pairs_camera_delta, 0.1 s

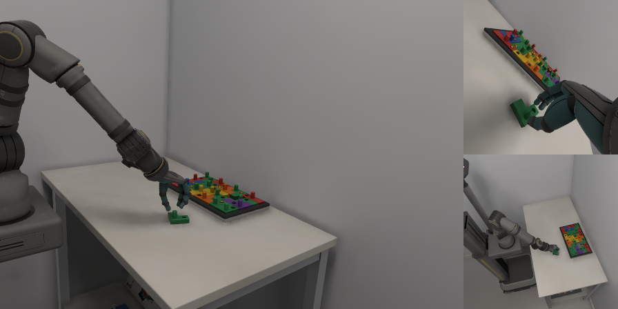R -154 136 978, -1 96 30, 79 -18 59, 23, tips 13 22 104, 20 57 105, 6 57 105. Base. Camera 435, 7 -97 -25

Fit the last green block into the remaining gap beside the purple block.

position x=+0 y=+18 z=+4 rotation rx=+0.0 ry=+0.0 rz=+0.1 grip=-9 thumb thumb_x=+0 thumb_y=+5 thumb_z=+0 index index_x=+0 index_y=-5 index_z=+0 middle middle_x=+0 middle_y=-4 middle_z=+0 | base forward=+0 left=+0 turn_left=+0.0
